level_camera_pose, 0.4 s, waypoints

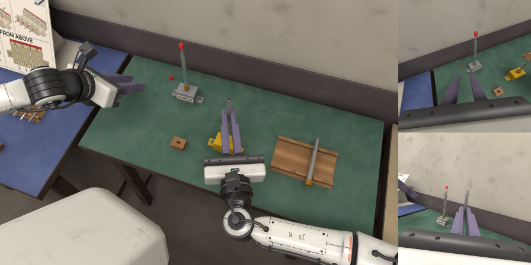R 45 622 389, -4 0 100, 100 0 4, 9. L -196 624 495, 41 71 57, 81 0 -59, 32. Camera 797, -4 87 48, 100 4 0
R511655347496500600600500504009 L451656374541571557581500441032

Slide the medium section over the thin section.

R511660347496500600600500504006
